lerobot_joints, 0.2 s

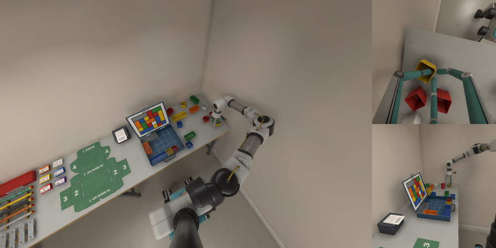R joints 89 72 -116 74 -87 65 106, 486 -546 890, -1 -7 -100, 22 97 -7, 17, tips 0 -15 199, 13 8 199, -13 8 199. Torso joints 470. Base. Head -25 60. Camera 37 -41 1978, 45 -21 -87, -43 -90 0
{"j1.pos": 88.7, "j2.pos": 71.6, "j3.pos": -115.6, "j4.pos": 74.1, "j5.pos": -87.4, "j6.pos": 64.7, "j7.pos": 105.5, "grip.pos": 10, "thumb_x.pos": 0.0, "thumb_y.pos": -15.1, "thumb_z.pos": 198.9, "index_x.pos": 12.9, "index_y.pos": 7.7, "index_z.pos": 199.2, "middle_x.pos": -12.9, "middle_y.pos": 7.6, "middle_z.pos": 199.1, "t1.pos": 469.8, "forward.pos": 0.0, "left.pos": 0.0, "turn_left.pos": 0.0, "pan.pos": -25.3, "tilt.pos": 60.3}

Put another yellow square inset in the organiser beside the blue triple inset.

{"j1.pos": 88.7, "j2.pos": 71.6, "j3.pos": -115.7, "j4.pos": 74.1, "j5.pos": -87.4, "j6.pos": 64.7, "j7.pos": 105.6, "grip.pos": 7, "thumb_x.pos": 0.0, "thumb_y.pos": -12.1, "thumb_z.pos": 198.9, "index_x.pos": 8.8, "index_y.pos": 5.7, "index_z.pos": 199.2, "middle_x.pos": -9.9, "middle_y.pos": 5.6, "middle_z.pos": 199.1, "t1.pos": 469.7, "forward.pos": 0.1, "left.pos": -0.2, "turn_left.pos": 0.0, "pan.pos": -25.3, "tilt.pos": 60.3}
